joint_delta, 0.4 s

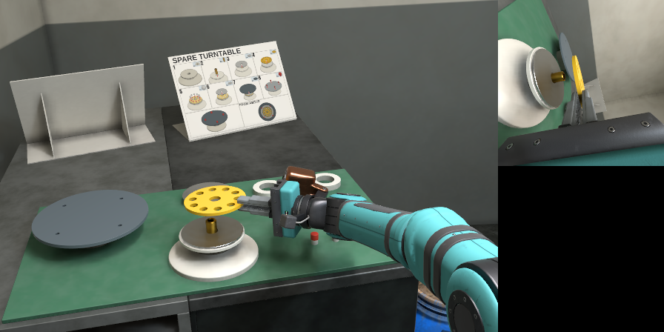R joints 11 -8 121 102 58 -25, 696 61 137, 71 70 -4, 3 3 100, 6. Camera -316 416 701, 86 -31 -41, -37 -93 -5

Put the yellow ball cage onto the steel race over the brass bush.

R481484541536493461494
